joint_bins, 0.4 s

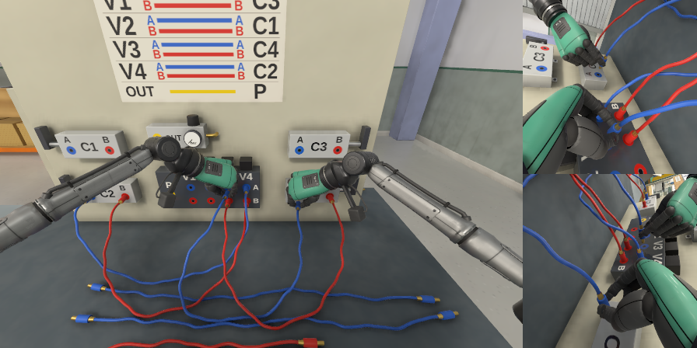R joints 69 34 -54 79 80 -59 -69, 651 -103 138, 56 -1 -83, 1 100 -1, 1, tips 18 36 124, 16 58 126, 7 45 63, -10 43 55, -22 42 51. L joints 80 38 -66 80 88 -55 -65, 650 98 170, 55 1 -84, -3 100 0, 1, tips 12 -36 124, 16 -57 126, 7 -45 63, -11 -43 55, -22 -42 50. Torso joints 269. Base. Head 0 22. Camera 139 0 501, 89 0 -46, 0 -100 0

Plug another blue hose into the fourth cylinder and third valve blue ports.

129 126 128 123 129 128 125 0 124 114 137 124 141 138 128 128 127 128 128 128 128 128 127 128 124 128 121 129 128 123 0 128 139 136 125 116 137 128 128 127 128 128 128 128 128 128 128 128 128 128 128 128
